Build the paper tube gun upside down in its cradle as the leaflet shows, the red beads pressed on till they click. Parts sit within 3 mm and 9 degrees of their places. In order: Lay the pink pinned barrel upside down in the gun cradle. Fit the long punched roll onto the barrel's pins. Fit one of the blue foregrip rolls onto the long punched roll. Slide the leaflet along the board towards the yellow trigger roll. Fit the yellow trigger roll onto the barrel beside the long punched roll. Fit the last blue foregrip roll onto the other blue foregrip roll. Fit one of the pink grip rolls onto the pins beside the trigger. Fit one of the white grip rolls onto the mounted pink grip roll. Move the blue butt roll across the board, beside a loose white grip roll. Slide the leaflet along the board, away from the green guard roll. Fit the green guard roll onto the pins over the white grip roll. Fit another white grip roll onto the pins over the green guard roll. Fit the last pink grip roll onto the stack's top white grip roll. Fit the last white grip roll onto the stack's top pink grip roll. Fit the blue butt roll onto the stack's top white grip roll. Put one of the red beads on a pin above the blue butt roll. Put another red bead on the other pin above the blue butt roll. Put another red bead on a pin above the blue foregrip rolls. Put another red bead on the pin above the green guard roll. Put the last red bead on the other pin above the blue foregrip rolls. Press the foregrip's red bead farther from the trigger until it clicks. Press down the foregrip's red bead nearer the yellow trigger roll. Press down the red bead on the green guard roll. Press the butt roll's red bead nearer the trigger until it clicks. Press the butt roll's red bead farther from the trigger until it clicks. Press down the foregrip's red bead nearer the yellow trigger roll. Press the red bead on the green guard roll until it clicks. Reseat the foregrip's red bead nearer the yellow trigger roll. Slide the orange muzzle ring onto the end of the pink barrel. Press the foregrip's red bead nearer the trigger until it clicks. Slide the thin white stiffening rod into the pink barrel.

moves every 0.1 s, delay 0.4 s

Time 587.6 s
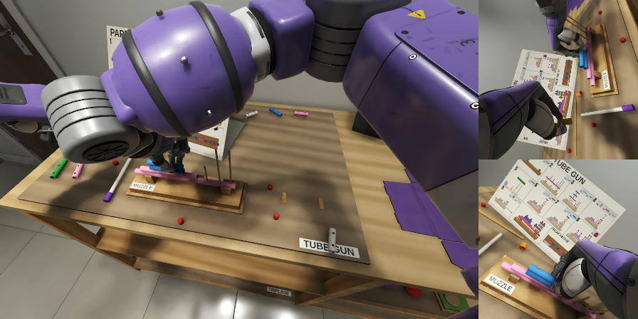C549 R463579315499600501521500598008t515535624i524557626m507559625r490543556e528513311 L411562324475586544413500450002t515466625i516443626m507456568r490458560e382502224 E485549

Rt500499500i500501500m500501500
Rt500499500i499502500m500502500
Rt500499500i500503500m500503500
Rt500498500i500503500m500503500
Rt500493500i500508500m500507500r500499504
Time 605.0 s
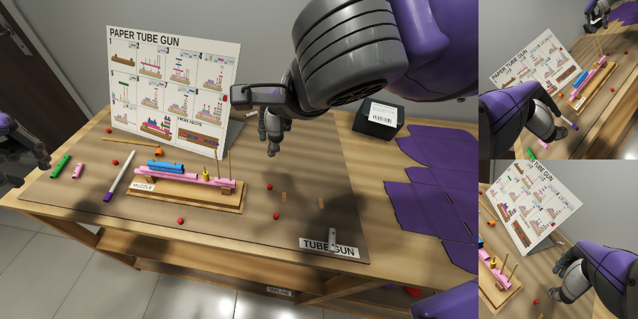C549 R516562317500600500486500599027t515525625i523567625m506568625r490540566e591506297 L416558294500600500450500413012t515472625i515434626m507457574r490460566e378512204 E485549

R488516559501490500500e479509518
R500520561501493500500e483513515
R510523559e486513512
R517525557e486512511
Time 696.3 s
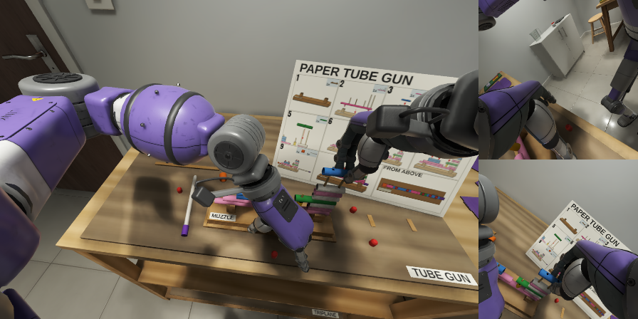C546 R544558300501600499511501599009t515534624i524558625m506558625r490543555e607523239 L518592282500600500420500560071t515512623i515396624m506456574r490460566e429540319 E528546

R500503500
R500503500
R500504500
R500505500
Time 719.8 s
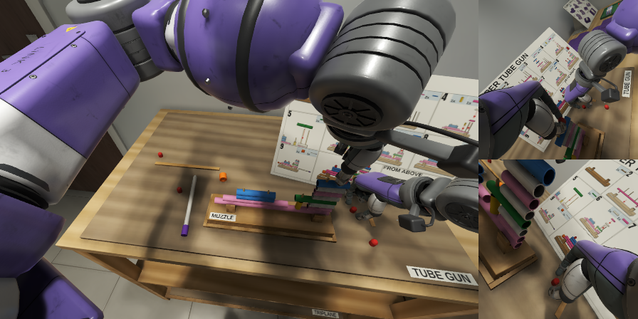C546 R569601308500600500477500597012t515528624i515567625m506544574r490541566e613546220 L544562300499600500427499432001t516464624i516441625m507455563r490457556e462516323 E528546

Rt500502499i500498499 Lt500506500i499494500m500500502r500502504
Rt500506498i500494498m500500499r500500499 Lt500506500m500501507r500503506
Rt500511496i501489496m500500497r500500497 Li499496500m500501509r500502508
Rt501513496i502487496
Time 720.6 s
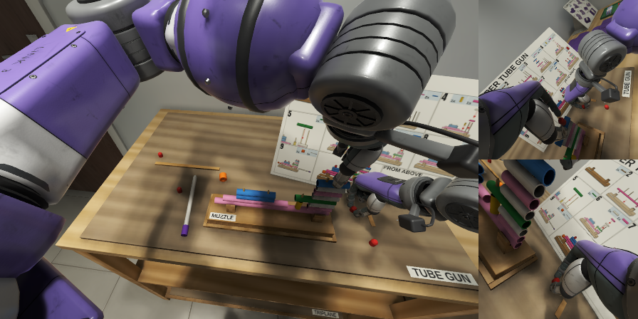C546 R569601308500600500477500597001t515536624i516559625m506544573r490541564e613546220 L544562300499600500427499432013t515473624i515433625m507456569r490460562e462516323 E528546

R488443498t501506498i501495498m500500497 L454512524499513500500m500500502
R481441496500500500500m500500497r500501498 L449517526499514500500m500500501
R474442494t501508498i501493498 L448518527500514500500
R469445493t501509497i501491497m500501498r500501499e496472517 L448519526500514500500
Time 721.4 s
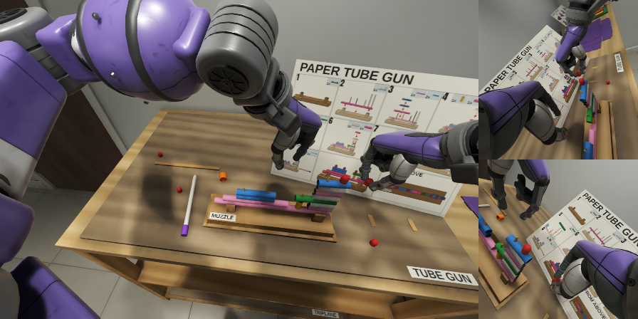C546 R562569306500600500477500597001t515536624i516559625m507544566r490542558e614532223 L520564313499600500413499450015t515474624i515432625m506456574r490460566e426523319 E528546

R471504494500500500500t501512496i501488496 L448519527500515500500
R485515497r500501500 L448520527500515500500
R496516499t501511496i501489496 L449519527500515501500
R499509499t501507498i501493498 L448519527500515501500
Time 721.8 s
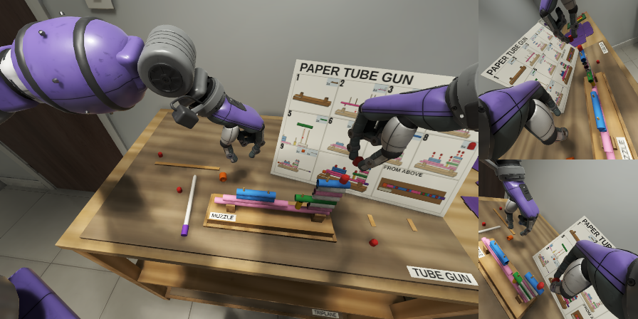C546 R546553302500600500477500597001t515536624i517559625m507545563r490543556e610522233 L499572323500600500405500469015t515474624i515432625m506456574r490460566e402529305 E528546

Rt501505499i501495499m500500501r500499501 L448519527500516500500
Rm500499502 L447519527501516500500
Ri501494498r500499502 L451518525501514500500
R501500501m500500502 L453517524500514501500
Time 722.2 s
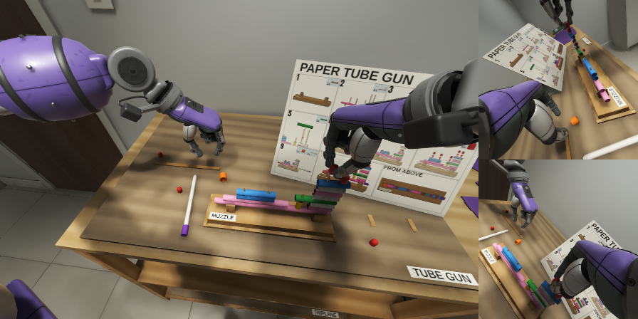C546 R538556300500600500477500597001t515536624i516559625m507545563r490543556e608523238 L477580334500600500401500489015t515474624i515432625m506456574r490460566e392530294 E528546

L459515521500512501500
L465513519500511501500e508501512
L470511516501509500500
L478508513501507500500
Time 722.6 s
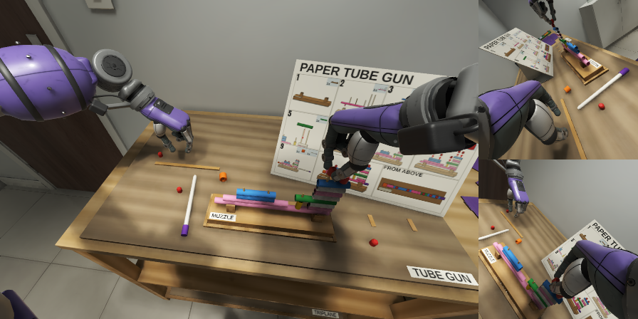C546 R538557300500600500477500597001t516535624i516559626m507544565r490542557e608523238 L456588345501600500400501510015t515474624i515432625m506456574r490460566e390531292 E528546

L485507507500504501500
L494502503
L498500501
hold
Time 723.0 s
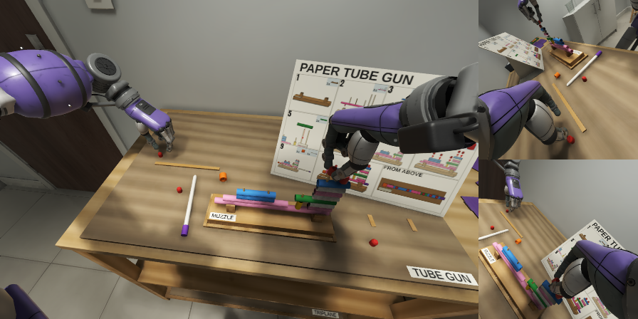C546 R538557301500600500477500597002t516535625i516559625m507545566r490542558e608523238 L441593353501600500403501525015t515474624i515432625m506456574r490460566e394532296 E528546

hold
R500501500499500500500 L501501500
R500502500498500500500 L501503500
R500504501 L500505500
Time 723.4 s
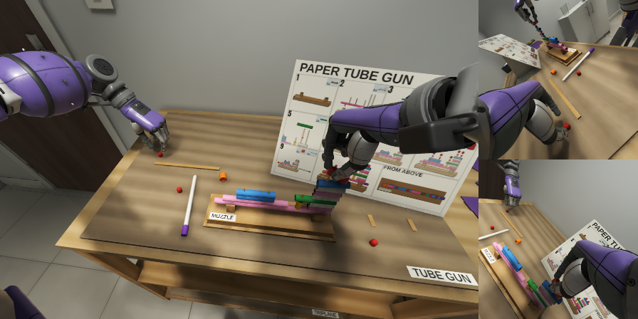C546 R538557301500600500477500597002t516535625i516559625m507545566r490542558e608523238 L436595355500600500404500529015t515474624i515432625m506456574r490460566e395532297 E528546

R500504501 L500506501
R500504500 L500506501
R500503499 L500505500
R500503500 L500505500
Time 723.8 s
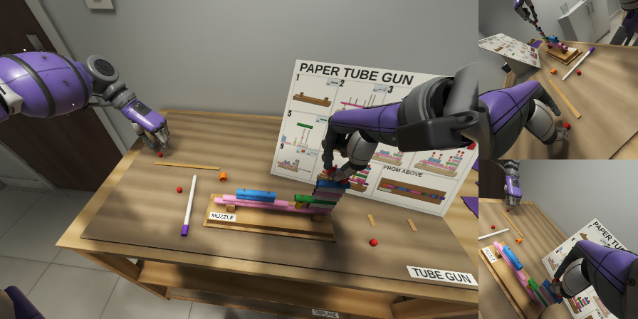C546 R538558301500600499477501597002t516535625i516559625m507545566r490542558e607523238 L437595355500600500404500529015t515474624i515432625m506456574r490460566e395533298 E528546

R500503500 L500505500
L500506500
R500502500 L500506500
R500502500 L500506500
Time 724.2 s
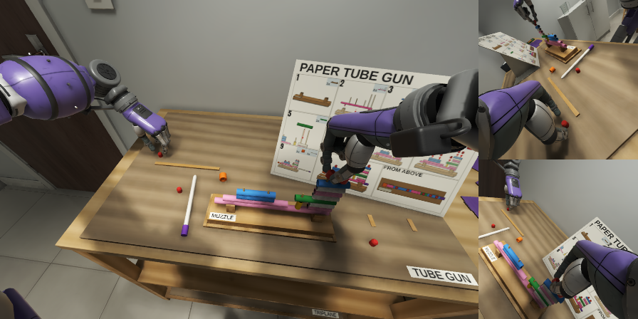C546 R538559301500600499477501597002t516535625i516559625m507545566r490542558e608524238 L437598355500600500404500529015t515474624i515432625m506456574r490460566e395533298 E528546

R500503500e500497499 L500505500
R500503500e500497499 L500504500
R500502500
R500502500
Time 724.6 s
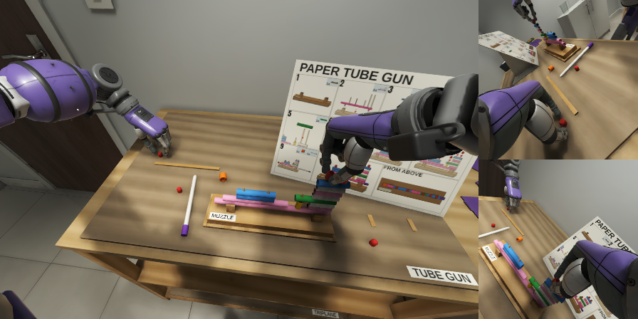C546 R538560301500600499477501597002t516535625i516559625m507545566r490542558e608525238 L437600355500600500404500529015t515474624i515432625m506456574r490460566e396534298 E528546

hold
hold
Rt500506498 Li500499500
Rt500503499i500498499 Lt500496500i500504500
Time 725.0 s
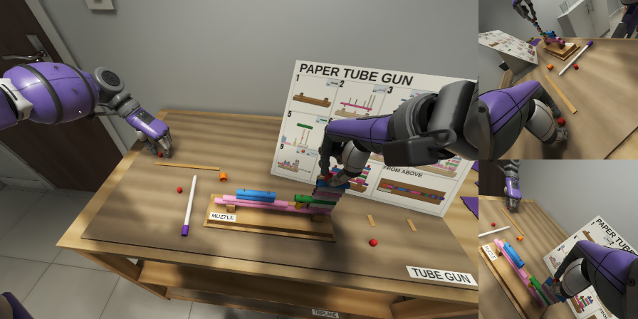C546 R538562301500600499477501597002t516535625i516559625m507545566r490542558e608525238 L437602355500600500404500529015t515474624i515432625m506456574r490460566e396534299 E528546

Rt500499500i500501500
Lt500496500
Rt500498500i500501500 Lt500497500i500504500
Rt500498500i500502500 Lt500497500i500504500
Rt500497500i499503500 Lt500497500i500504500
Rt500493500i499507500m500500502r500499503 Lt500497500i501504500
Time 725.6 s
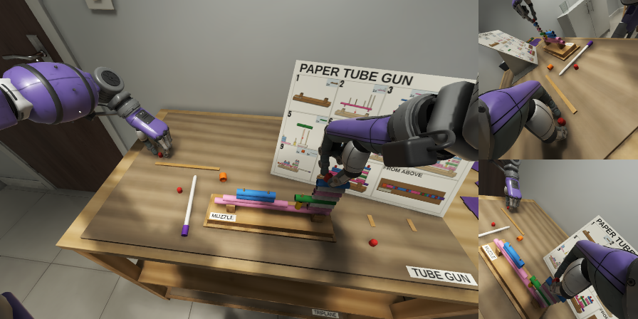C546 R538562301500600499477501597003t515535624i516560625m507545566r490542558e608525238 L437602355500600500404500529011t515471624i515435625m506456574r490460566e396534299 E528546

Rr500499505 Lt500497500i501504500
Rm500498505r500499505 Lt500496500i501505500
Rr500499504 Lt500497499i500503499
Rm499500505r500499503 Lt501492497i501508497m500500497r500500498
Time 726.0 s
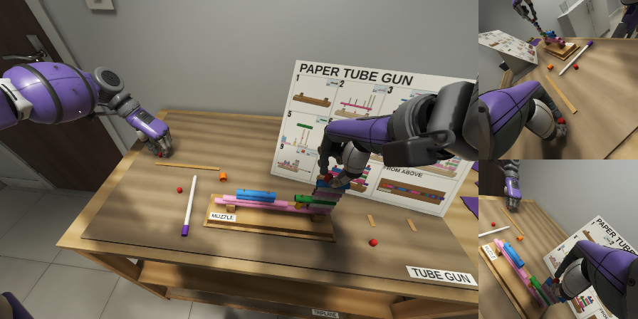C546 R538562301500600499477501597006t515532625i516562625m507545566r490542558e608525238 L437602355500600500404500529005t515467624i515439625m506456574r490460566e396534299 E528546

Rm499500502 Lt501488496i502512495r500500497
R501492500m500500502 L503493498500499500500m500500497r500500497
R502479499m500500502 L508482495500496500500t501488496m500500497r500500497
R513477495 L518475489501490500500m500500497r500500497
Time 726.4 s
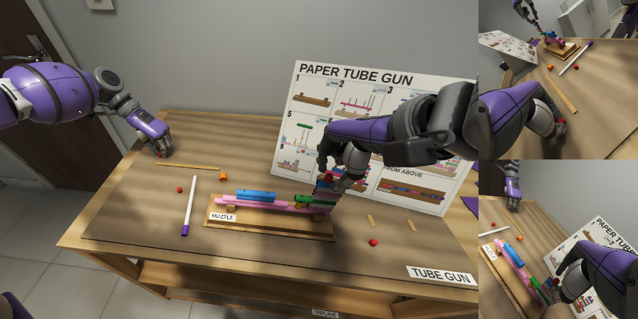C546 R538562301500600499477501597014t515526625i515568625m507543571r490541564e608525238 L437602355500600500404500529002t515466625i516441626m506456574r490460566e396534299 E528546

R530487488 L531473483501483500500m500500497r500500497
R540504484 L539475478500480500500t499502502i499497502m500500505r500500505
R528509488 L528484484500486500500
R510506496 Lt499500502i499499502
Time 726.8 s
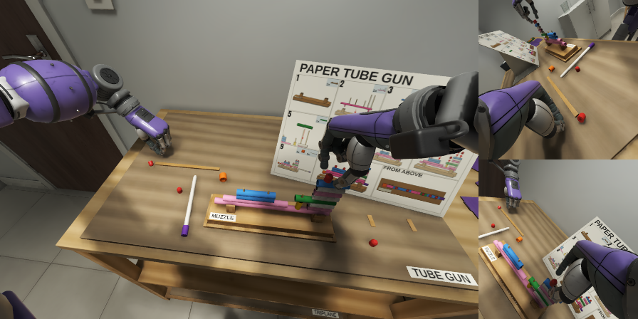C546 R539558301500600499477501597015t515526625i515568625m506543574r490540566e608523238 L438599354500600500404500526000t516459622i517448623m506456570r490460562e395533297 E528546

R499502501500500500500 Lt500497501i500502501
Lt500496500i500504500
Lt501495498i501505498
Lt501490496i502510496m500500498r500500498
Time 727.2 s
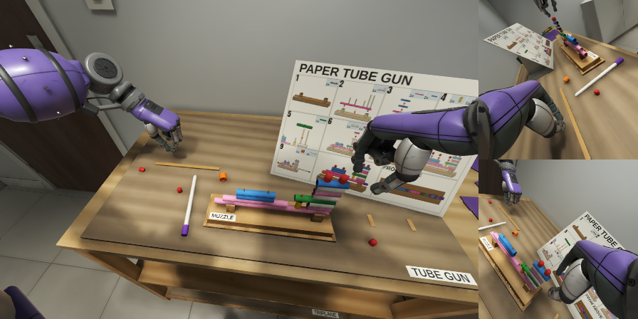C546 R551557296500600499477501597015t515526625i515568625m506543574r490540566e613525226 L450589348499600501400499504000t515461624i516446625m507456573r490460565e389530291 E528546

Lt501494498i501505498m500500497r500500497
Lm500500497r500500497
Lm500500497r500500497
R507505497 L499500499499504500500t500498499i500502499r500500499
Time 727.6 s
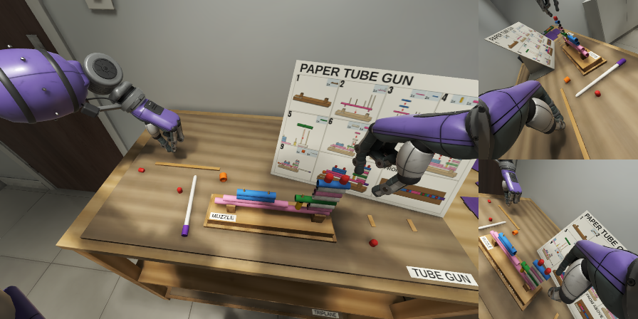C546 R551557296500600499477501597015t515526625i515568625m506543574r490540566e613525225 L451589347499600500400499503000t515459625i516447626m507456574r490460566e389530290 E528546

R518513493 L496501499497509500500t500505500i499495500m500500501r500500501
R527525490 L494501498495515501500t500513500i499488500m500500504r500500504
R531537488 L492502498494520501500t500514500i499488500m500500502r500500504
R530547488501500500500 L490503498493524502500t500509500m500500502
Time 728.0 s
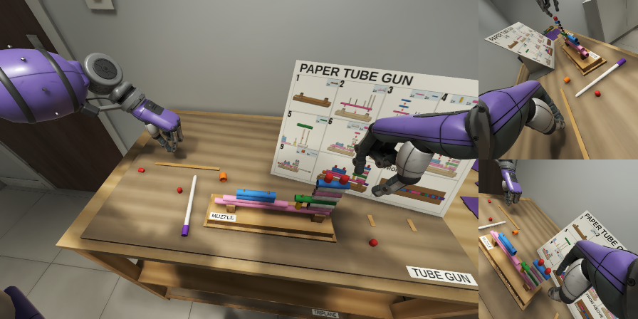C546 R551557296500600499477501597015t515526625i515568625m506543574r490540566e613525225 L451589347499600500400499504000t515458624i517447625m507456570r490460562e389530290 E528546

R525552490 L489503497492526503500t500504500m500500502
R519549492 L490503497492526504500
R516543494e500512481 L490503497493527505500
R513534495e500506486 L490503497493527506500
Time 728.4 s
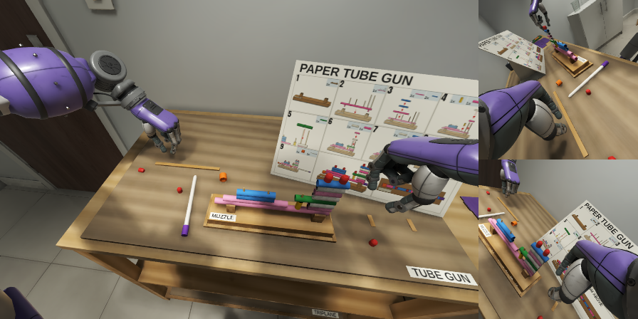C546 R560567292500600499477501597015t515526625i515568625m506543574r490540566e616531214 L448590347498600495403500523007t515469624i516437625m507456573r490460565e392531295 E528546

R510528496 L489503496493527506500
R507519497 L490504496494527507500
L490504495495527507500e518500514
L490503495496527508500
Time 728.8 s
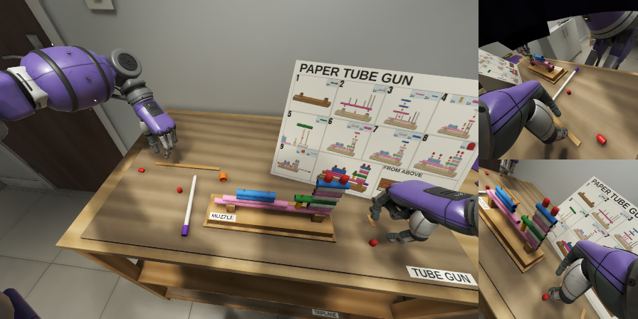C546 R569587289500600500477500597015t515526625i515568625m506543574r490540566e617538203 L443591345490599486418500557013t515473624i515434625m507456574r490460566e401534303 E528546

L490503495497527508500
L490504495497527508500e510494507
L490504494497527509500e508489506
L490503495499526509500e505487504
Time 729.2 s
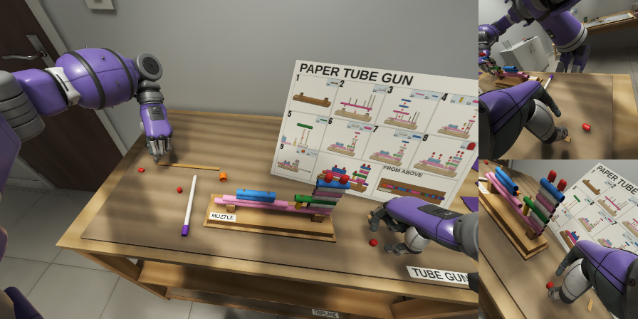C546 R572595288500600500477500597015t515526625i515568625m506543574r490540566e616540200 L439593343476596484446500584013t515473624i515434625m507456575r490460566e409535310 E528546

L491503494499524508500e503489502
L492502495500521506500e500492500
L493503495500519506500e497496498
L493503496501516505500e499498500
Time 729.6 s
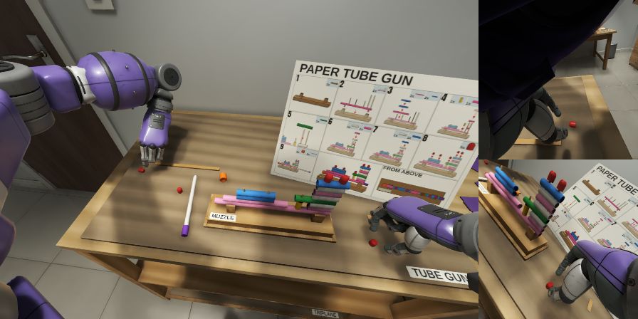C546 R572595288500600500477500597015t515526625i515568625m506543574r490540566e617540200 L434594341460591493482500598013t515473624i515434625m507456575r490460566e413533313 E528546

L495501497501512504500
L497500498500507502500
L498501499500503501500
hold
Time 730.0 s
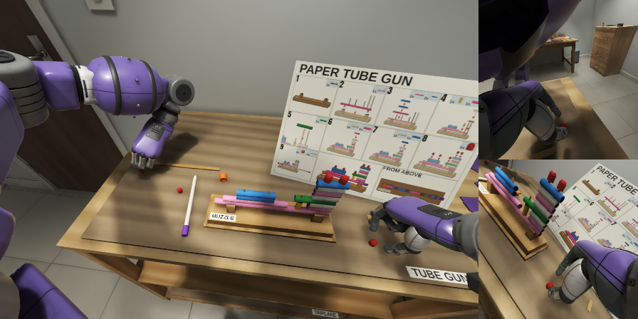C546 R572595288500600500477500597015t515526625i515568625m506543574r490540566e617540200 L430595340451587507513500599013t515473624i515434625m507456575r490460566e413530313 E528546

L500500500500500500500
hold
L501502500
L500504500
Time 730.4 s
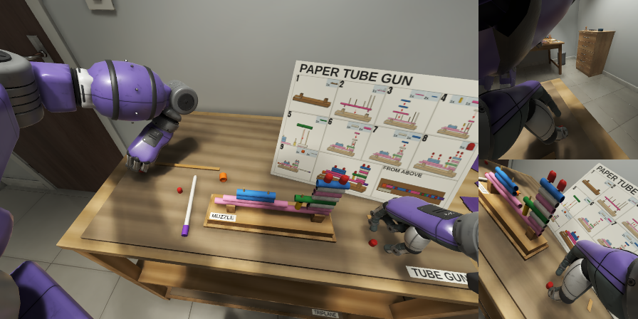C546 R572595288500600500477500597015t515526625i515568625m506543574r490540566e616540200 L428595339449585513525500597013t515473624i515434625m507456575r490460566e412529312 E528546

L500506500
L500506500
L500506500
L500506500
L499506500
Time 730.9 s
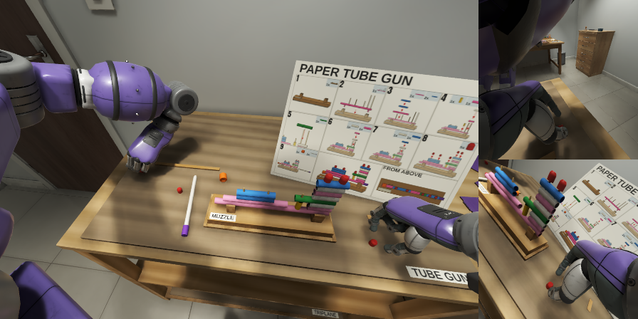C546 R572595288500600500477500597015t515526625i515568625m506543574r490540566e616540200 L428596339449585513525500597013t515473624i515434625m507456575r490460566e413529312 E528546

L500506500500500501500
L500506500
L500505500
L500504500
